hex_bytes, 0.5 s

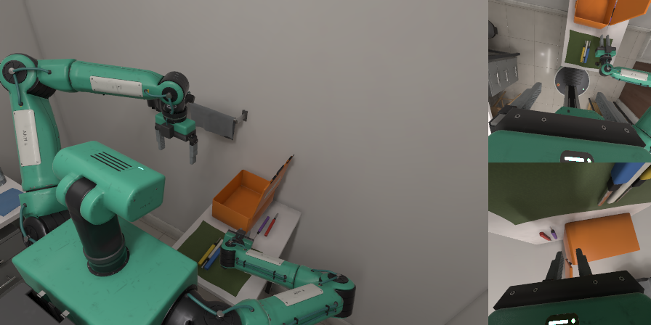R 101 974 776, 29 45 84, -94 -5 35, 26. L -152 532 712, 0 100 0, 87 0 -49, 110. Base. Camera 1063, 6 61 79, 99 -10 0

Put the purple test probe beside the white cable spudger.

8E666E7D29AA8AB86AC35800800800800800800000800800800
